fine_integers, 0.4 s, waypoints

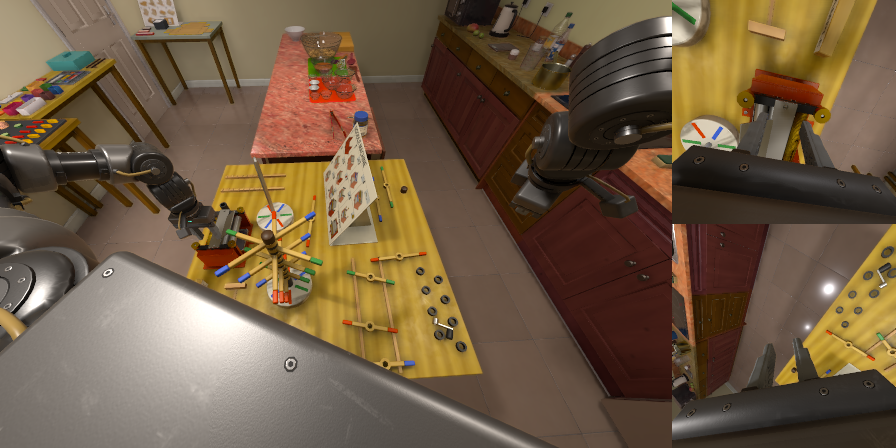R 546 -223 421, 42 -29 -86, -81 32 -49, 26. L 334 562 150, 0 0 -100, -42 91 0, 46. Base. Head 22 54. Camera 118 28 764, 55 22 -81, 37 -93 0
54642,-22250,42067,-15714,23861,-7180,2580,33365,56189,15022,6748,-30660,55,4550,0,0,0,3840,9419

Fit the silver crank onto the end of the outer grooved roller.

54684,-22239,42048,-15717,23862,-7176,2580,36191,52096,18981,-400,-31800,426,4551,-1,0,-1,3830,9422
